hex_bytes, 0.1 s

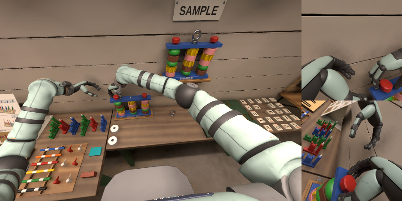R -206 435 426, 1 100 0, -92 1 39, 40, tips 12 13 104, 20 66 106, 5 65 106. L -302 387 418, 69 72 7, 10 0 -100, 45, tips 13 -10 105, 18 -68 105, 4 -68 105. Base. Head -6 46. Camera 634, 0 74 67, 100 0 0

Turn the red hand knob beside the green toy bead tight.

8078018057FC8087EC83B8008008008008008008008008007FC8017FD800800800701800800800800800800800800800800800800800800
